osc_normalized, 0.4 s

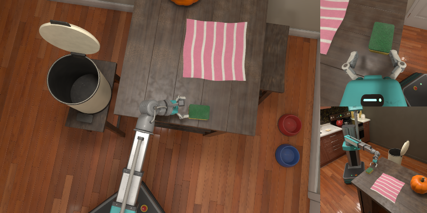R 737 388 55, 73 -40 -55, -46 -89 4, 70. Camera 536 304 1203, 9 13 -99, 81 -59 0

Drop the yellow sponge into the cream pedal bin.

[0.135, -0.234, -0.011, 0.045, -0.011, -0.345, -1.00]
